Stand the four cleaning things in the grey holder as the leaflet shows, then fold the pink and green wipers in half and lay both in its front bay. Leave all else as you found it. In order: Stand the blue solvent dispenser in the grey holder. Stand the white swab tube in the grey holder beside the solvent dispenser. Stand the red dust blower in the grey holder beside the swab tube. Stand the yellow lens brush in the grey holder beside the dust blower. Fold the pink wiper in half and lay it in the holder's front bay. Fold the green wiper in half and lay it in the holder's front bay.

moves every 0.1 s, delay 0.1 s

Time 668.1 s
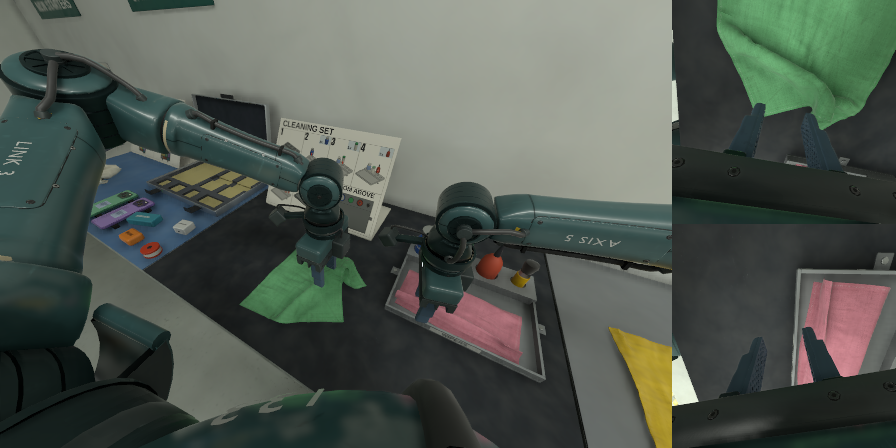C540 R538596310500600500525500597040e605532277 L493596326501600500545499589041e423515325

R450502514500490500500 L447502501499496501500e443523474
R450502514501490500500 L448502501500496500500e447530469
R451502514501491501500 L450501501500497501500e452531466
R454502513500492501500 L451501501500497501500e458527462
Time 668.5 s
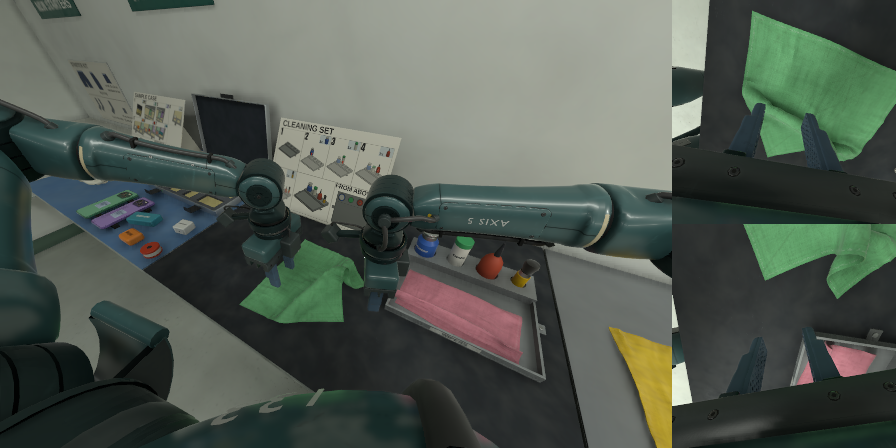C540 R517597315501600500510500600040e586533288 L471597326501600500540499591041e399524313

R463501510500494500500 L460501501
R474500507501496500500 L473501501500499500500
R486500504501497501500 L486500500
R495501502 L495500500
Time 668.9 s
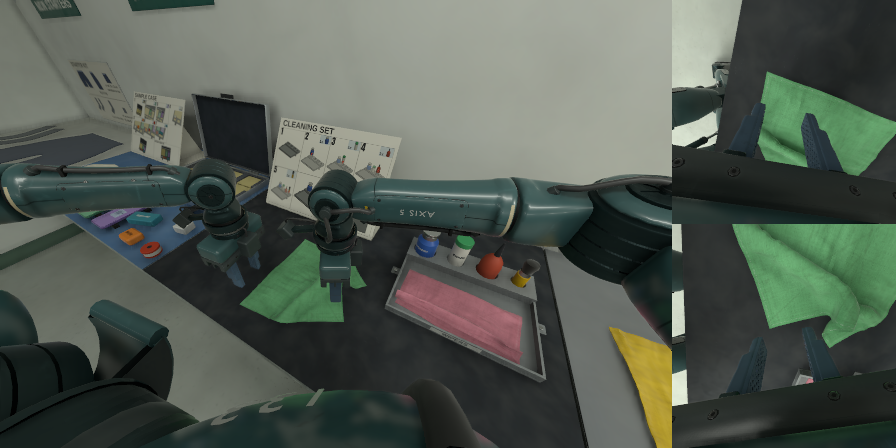C540 R499597320501600500500500600040e569535293 L453598327501600501538499593041e384535298

hold
hold
hold
R501504500 L501505500
